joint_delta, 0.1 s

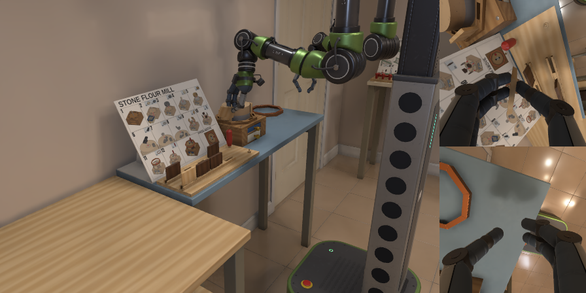R joints 29 -8 102 32 -70 124, 435 -357 962, 0 0 -100, -93 -38 0, 26, tips 0 -22 146, 12 20 147, -12 21 147. L joints -2 -10 114 -21 -114 -32, 437 247 1020, 43 0 -90, -77 52 -37, 3, tips 0 11 145, 12 -9 146, -12 -10 146. Torso joints 834. Base. Camera -306 1272 1387, 57 -73 -38, -79 -61 -3

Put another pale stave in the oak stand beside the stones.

R500501499500500500501t500499500i500500500m500501500 L396547450352501207497t500492496i500506497m500506498 B500500500
